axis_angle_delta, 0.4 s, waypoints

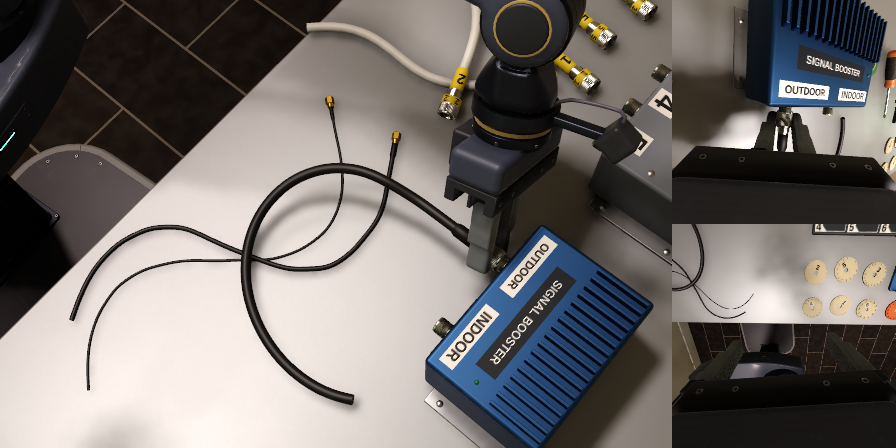R 375 -176 303, 0 0 -100, 0 -100 0, 110. L 651 229 44, 21 -51 -83, -9 -86 50, 19. Camera 753 -34 780, -29 26 -92, 81 58 -9

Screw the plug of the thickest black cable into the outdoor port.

right position: 0.0 0.0 0.0; rotation: 0.75 -0.66 0.06 0.1
left position: 0.0 -0.1 -0.2; rotation: 1.00 -0.10 0.01 25.2; gripper: 0.0
